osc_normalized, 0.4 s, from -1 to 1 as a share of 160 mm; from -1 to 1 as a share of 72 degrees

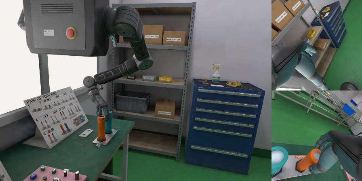R 187 -67 156, 0 0 -100, -50 -86 0, 59, tips 15 10 124, 23 84 125, 6 84 125, -10 40 66. L 680 99 589, 0 1 -100, -82 58 0, 96, tips 15 12 123, 21 -106 124, 4 -106 125, -13 -107 122. Base. Camera -742 -505 563, 94 24 -22, 26 -97 4

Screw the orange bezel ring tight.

[0.000, 0.000, 0.000, 0.000, 0.000, 0.000, -0.02, -0.001, 0.032, 0.000, 0.000, -0.031, 0.000, 0.000, -0.032, 0.000, 0.000, 0.000, 0.000, 0.000, 0.000, 0.000, 0.000, 0.000, 0.000, -1.00, 0.000, 0.000, 0.000, 0.000, 0.000, 0.000, 0.000, 0.000, 0.000, 0.000, 0.000, 0.000, 0.000, 0.000, 0.000]
